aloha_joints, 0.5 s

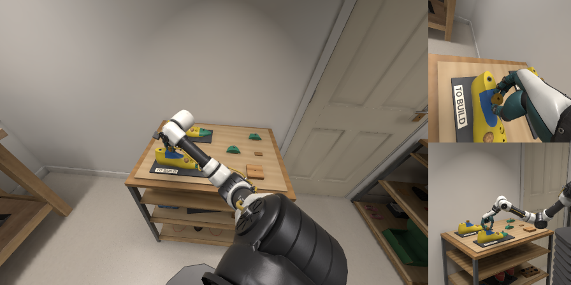R joints 26 35 98 28 -84 15, 539 -434 918, 0 1 -100, 98 -20 0, 20, tips 15 28 124, 24 62 126, 7 63 125, -10 41 58, -22 41 52. Torso joints 324. Base. Head -56 38. Camera 66 -77 1435, 41 -65 -64, -82 -57 4
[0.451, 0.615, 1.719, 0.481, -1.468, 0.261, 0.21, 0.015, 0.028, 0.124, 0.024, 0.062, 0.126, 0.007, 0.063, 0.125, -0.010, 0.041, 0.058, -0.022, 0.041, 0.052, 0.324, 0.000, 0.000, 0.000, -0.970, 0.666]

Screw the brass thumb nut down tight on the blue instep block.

[0.657, 0.261, 1.443, -0.382, -1.767, 1.027, 0.05, 0.017, 0.043, 0.120, 0.022, 0.052, 0.123, 0.006, 0.055, 0.122, -0.011, 0.042, 0.056, -0.021, 0.041, 0.052, 0.324, 0.000, 0.000, 0.000, -0.970, 0.666]
